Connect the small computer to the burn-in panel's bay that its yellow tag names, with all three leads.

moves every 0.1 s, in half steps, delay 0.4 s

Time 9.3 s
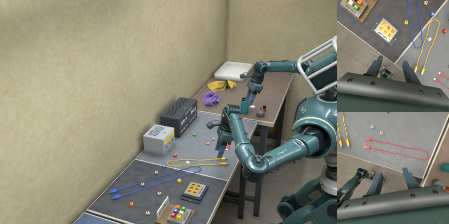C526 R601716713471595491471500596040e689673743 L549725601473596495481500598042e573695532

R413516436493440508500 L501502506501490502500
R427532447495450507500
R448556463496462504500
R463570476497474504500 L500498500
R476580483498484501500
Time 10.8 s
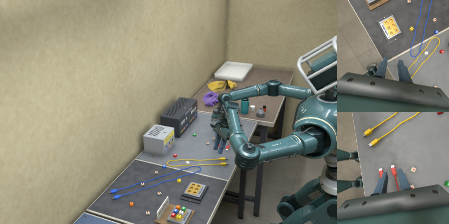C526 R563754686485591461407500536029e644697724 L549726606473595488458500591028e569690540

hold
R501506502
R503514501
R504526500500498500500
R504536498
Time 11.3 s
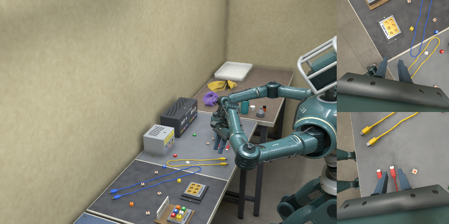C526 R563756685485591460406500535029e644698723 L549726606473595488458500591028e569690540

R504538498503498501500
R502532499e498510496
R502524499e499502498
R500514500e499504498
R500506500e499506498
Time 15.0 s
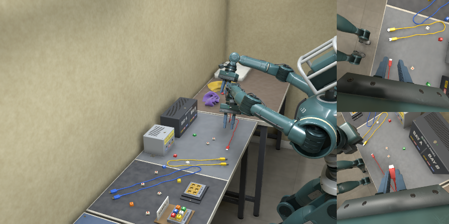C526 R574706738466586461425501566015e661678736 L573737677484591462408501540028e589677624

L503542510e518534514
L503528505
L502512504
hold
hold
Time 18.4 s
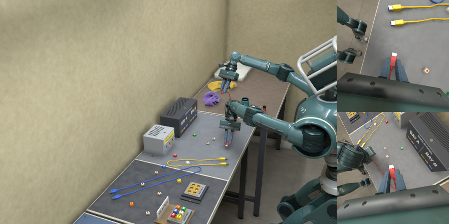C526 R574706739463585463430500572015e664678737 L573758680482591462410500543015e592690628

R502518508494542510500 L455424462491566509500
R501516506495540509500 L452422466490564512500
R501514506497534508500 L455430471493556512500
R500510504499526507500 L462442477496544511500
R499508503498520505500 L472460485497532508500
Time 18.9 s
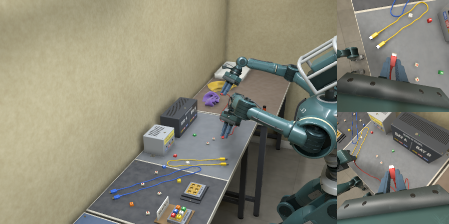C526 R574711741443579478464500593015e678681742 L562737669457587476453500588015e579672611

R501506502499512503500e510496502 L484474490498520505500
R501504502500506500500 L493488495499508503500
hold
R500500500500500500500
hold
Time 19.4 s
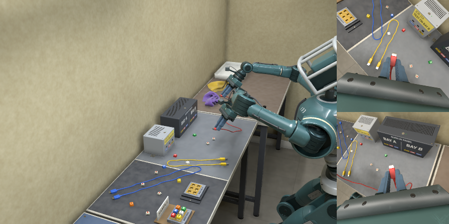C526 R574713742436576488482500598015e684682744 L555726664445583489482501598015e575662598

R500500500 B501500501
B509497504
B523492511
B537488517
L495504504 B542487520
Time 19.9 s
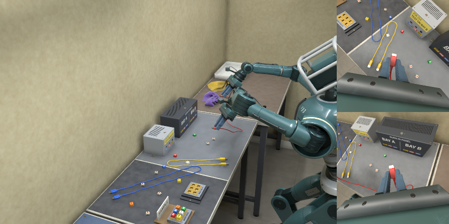C526 R574713742436576489483500599015e684682744 L554725664444582490483501598015e575662597

L498502501500500500500 B537489518
B522493511
hold
hold
hold
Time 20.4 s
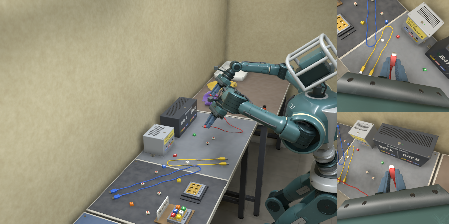C526 R553714749437576485477501597015e664682757 L538726670445582486477501597015e564662604

hold
hold
hold
hold
R501508497499508498500 L490502498500508500500
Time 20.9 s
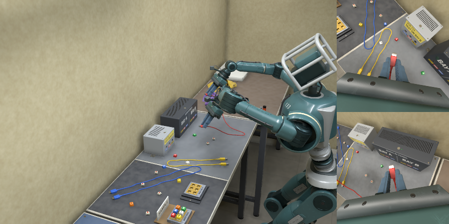C526 R553713749437576485477500597015e662682758 L538725670445582486477501597015e563662605

R505516496501516497500 L480504493500516500500
R511530489502530495500 L462508486500530500500
R514544486501542491500 L445510482502542499500
R514562486499550487500 L432522478501550497500
R511572491500554485500 L431536479501554493500e480526426
R504582500497550482500 L439552484500550489500
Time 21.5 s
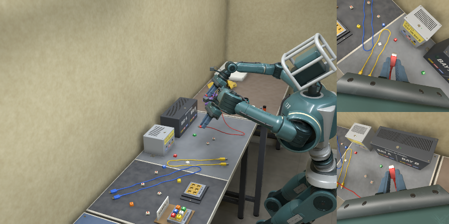C526 R554717748437578493489500599015e663682758 L533726669443582493489501599015e561663600

R498586512494540481500e448510485 L450564490498540486500
R488586522494530481500 L458574504496528484500
R479578533496520484500 L463574515495520487500
R470568538495512489500 L464566528496514491500
R465554541495508493500 L463554537498508494500
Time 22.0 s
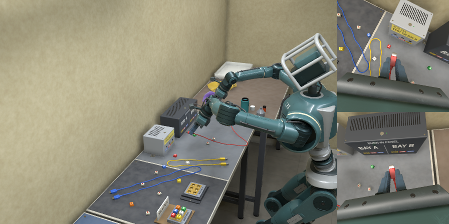C526 R556734746450585515529500596015e655683756 L518735664451586515529500596015e555671583

R464540539 L465538541
R469528535 L470528536
R478518524 L477518529500500500500
R486510514 L486510519e506508530
R492504508 L495504509
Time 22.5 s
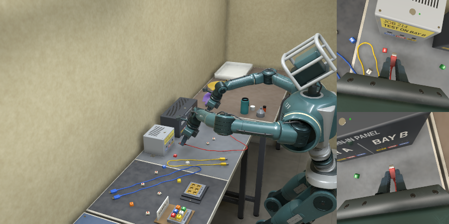C526 R549752756462591518543500590015e642690751 L508753670462591518542500591015e554684594

hold
L499500498
hold
hold
hold
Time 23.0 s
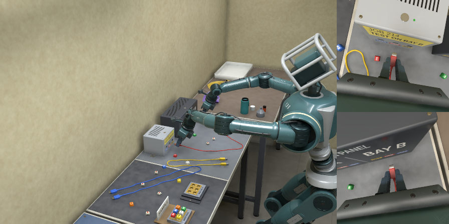C526 R544756761462591518543500590015e639693749 L504756675462591518542500591015e556687600

R498500501
R494498502499500498500
R490498502
R488498503498500496500
R491498504
R490496502499500498500
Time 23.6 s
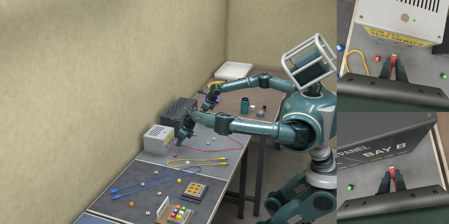C526 R544756761462591518543500591015e638693748 L504756675462591518542500591015e556687600

R491498504
R489500505
R490500506
R490500506
R489500505
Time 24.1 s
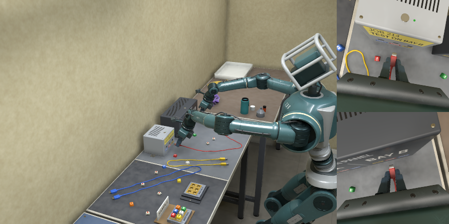C526 R541755762464592517543500591015e634693746 L504756675462591518542500591015e556687600

R488500503
R489500505
R491500504
R491500504
R490498506
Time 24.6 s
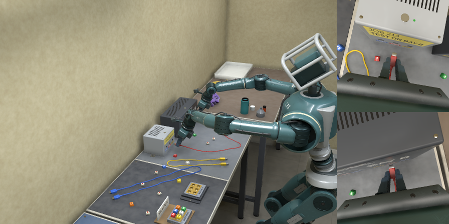C526 R538755763464592517542500591015e631694743 L504756675462591518542500591015e556687600

R486498508
R483498507
R482498508
R478498509
R477498512
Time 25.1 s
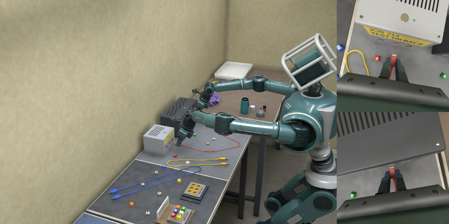C526 R536756764466593516542500591015e628695740 L504756675462591518542500591015e556687600

R477498512
R473498513
R496504502500500500500
hold
hold
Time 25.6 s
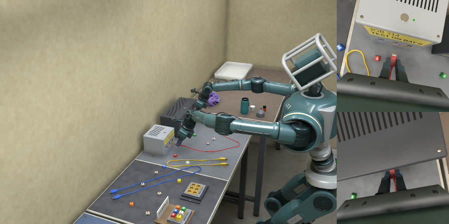C526 R535755764467593515542500591015e625696737 L504756675461590518542500591015e556687600

hold
hold
hold
R500504500
R501504497
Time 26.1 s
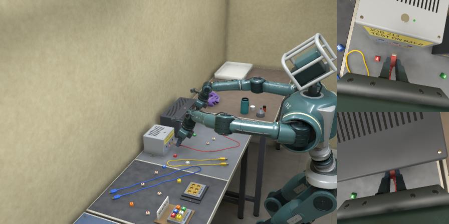C526 R535755765468593515542500591015e625696737 L504756675462591518542500591015e556687600

R503504497
hold
hold
hold
L496498502
L490496502
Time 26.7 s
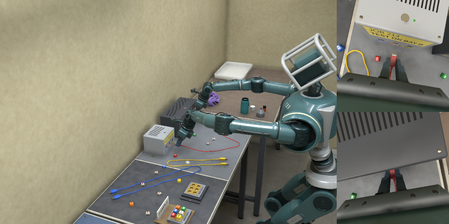C526 R535756764466593516542500591015e626695739 L504756675462591518542500591015e556687600

L490496502499500498500
L490498502
L491498504
L489498505
L490500506
L489500505
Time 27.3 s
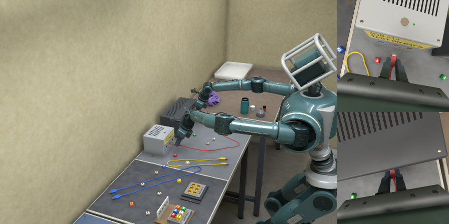C526 R535756764466593516542500591015e626695739 L502756676462591518542500591015e556687601

L489500505
L489500505
L490500506
L489500505
L489500505
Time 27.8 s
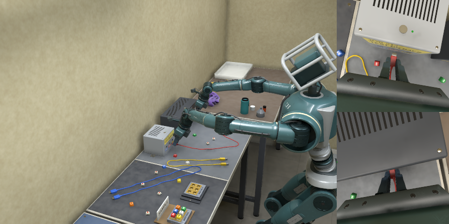C526 R535756764466593516542500591015e626695739 L499756677462591518542500591015e557689604

L487498505
L485498506
R505504496 L482498510
L480498510
L477498512
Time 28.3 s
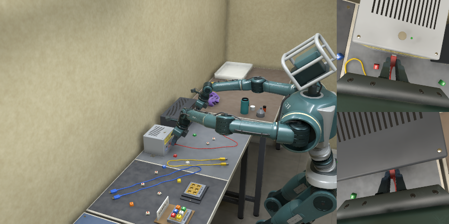C526 R535756764466593516542500591015e626695738 L497756678463591517542500591015e558691608

L475498513
L475498513
R498502501500500500500 L498502501500500500500
hold
hold
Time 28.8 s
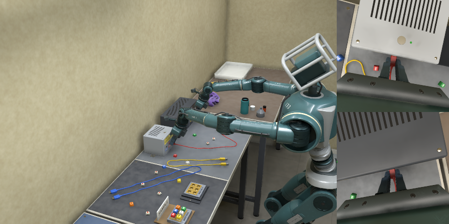C526 R535756764466593516542500591015e626696739 L495756678465592515542501591015e560692612

hold
hold
hold
L501502502
L503502501
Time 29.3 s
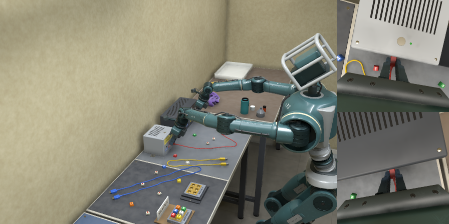C526 R535756764466593516542500591015e626696739 L495756678465593515542501591015e560692612

hold
L504502500
hold
hold
R500500500 L500500500500500500500
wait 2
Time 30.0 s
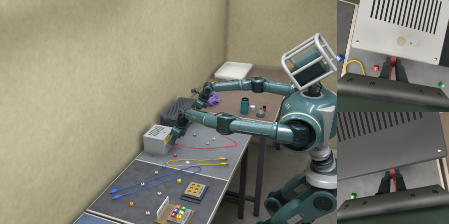C526 R535756764466593516542500591015e627695739 L495756678464592516542501591015e559692611

hold
R500500500500500500515 L500500500500500500515
hold
hold
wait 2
R502496499 L504496498
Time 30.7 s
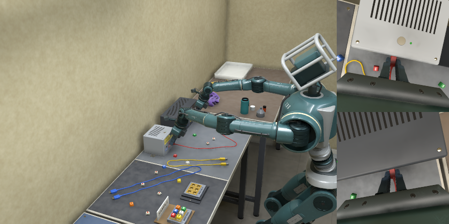C526 R535756764466593516542500591024e627695739 L495756678464592516542501591025e559692610

R504490498 L508490494499500498500
R511474495 L514474492
R520458490500498500500 L520458490
R534446484499490498500 L531438485500508500500
R546442476499482498496 L537424480500518500496
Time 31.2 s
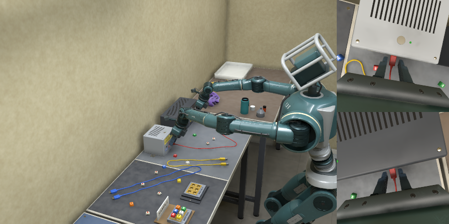C526 R535755764466593516542500591030e627695740 L496755678465592515542501591030e559691609

R562448466499466498500 L546414474502534499500e487444423
R573458457499450498500 L550414470502548499500e491448417
R579468450498436496500 L553428467502560499500
R583476448498428494500 L556446468500570500500
R584480446498426494500e574496526 L555468466500574500500
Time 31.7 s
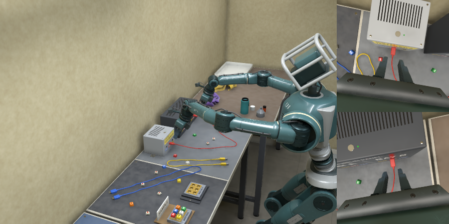C526 R546742759464593511529499596026e640688750 L505738674467592520553500585026e555680595

R588482446498424496500e569494521 L555484466502574499500
R587480444500424496500e561498516 L555496466502572499500
R585480445500424496500e552496511 L553500467502572499500
R585480445500424496500 L555500466500574500500
R584482448500424496500 L555500466500572500500
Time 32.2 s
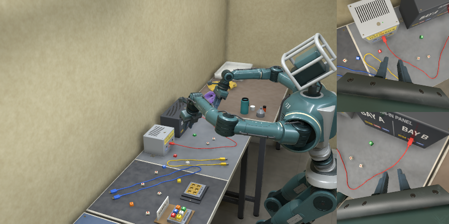C526 R568734745467594489466499594026e661686758 L519725665485592537593500538026e554676574

R586480447501424497500 L554500469502572499500e502510480
R586480447501424497500 L553502467502572499500
R579482450501432497500 L553500467500572500500
R568484456501440497500 L555500466500574500500
R550488469501454497500 L555502466499572498500
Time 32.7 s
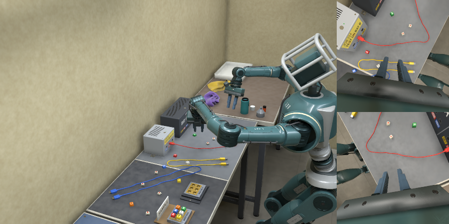C526 R593729730485595473411499545026e673686760 L535725655514591538594500466026e555681565

R533492480502470499500 L553502467501572497500e500502500
R515496489500484500500 L550512470502566499500
R505500496 L545524473500558500500
L536546476500550500500
L530562483500540500500
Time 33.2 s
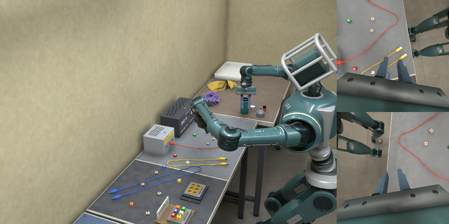C526 R607725721498596471400500506026e678685761 L549726647534591524558500419026e555683563

L524574486499532498500
L521582487499528498500e499532507
L519578488500524500500e500528504
L516568491500520500500e501526502
R500498500 L512548493500516500500
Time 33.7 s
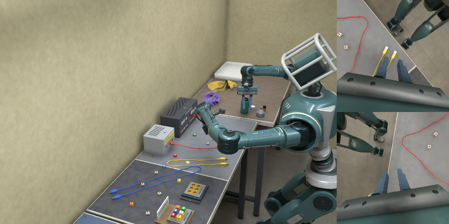C526 R608725721499596471400500503026e678685761 L559741641541591506516500401026e555690564

L507532495500510500500
L504516498
L502506499500502500500
hold
hold
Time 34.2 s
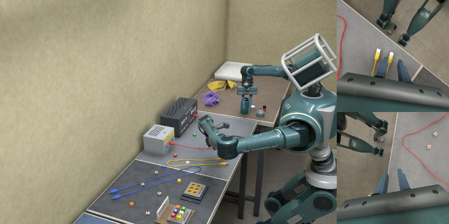C526 R607725721499596471400500503026e678686761 L562755639542591500501499400026e555696566

L499506503
L499516503
L500528504502502499500
L498538505502504499500
L497542503
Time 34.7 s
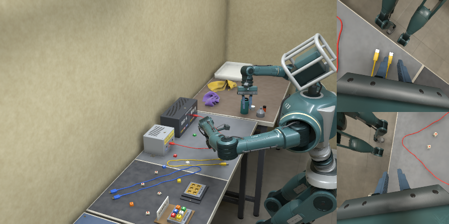C526 R607725721499596471400500503026e678686761 L562756639542591500500499400026e555697566

L499536503
L500526500
L498516501
L500508500
hold
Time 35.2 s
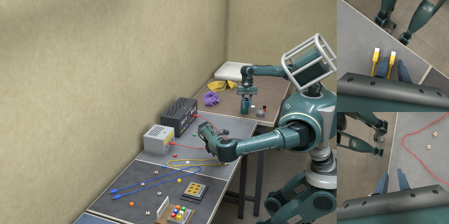C526 R607725721499596471400500503026e678686761 L562765640542591499498500400026e555701568

L500500500
L500500500500500500474
hold
hold
hold
hold
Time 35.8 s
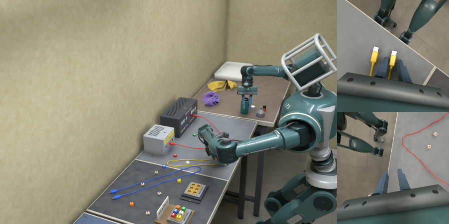C526 R607725721499596471400500503026e678686761 L562767640542591499498500400025e555702568

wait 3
L498494501
R499500498 L498488501
R493500488500492500500 L497478499e498482496
R483500475497482499500 L496468491
R467500453497468499500 L484460476
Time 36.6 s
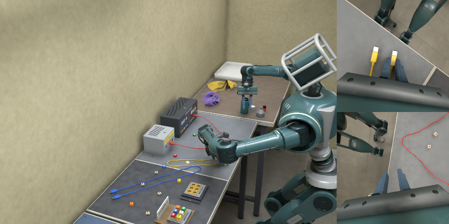C526 R607725721499596471400500503026e678686761 L562767640542591499498500400013e555702568

R454500430496454500500e407488485 L472460460
R441500410495442498500 L458462442500498500500
R433500400495434498500 L450466427
R430500395495430498500 L443470420e515476446
R432500394495430498500e362498419 L442472418500498500500
